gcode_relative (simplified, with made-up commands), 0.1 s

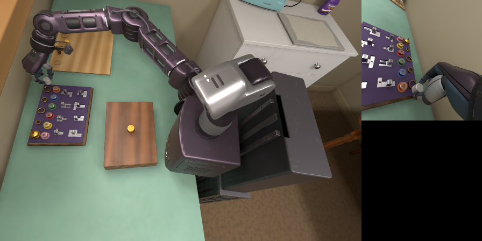R 592 -198 865, -1 0 -100, 50 86 -1, 9, tips 12 23 104, 13 53 105, 5 36 58, -8 35 52, -18 33 47. Base. Camera 195 201 1490, -16 -47 -87, -97 -9 23

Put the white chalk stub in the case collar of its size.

G91 G1 X1.0 Y3.9 Z-2.8 A0.0 B0.0 C0.0 S0.0
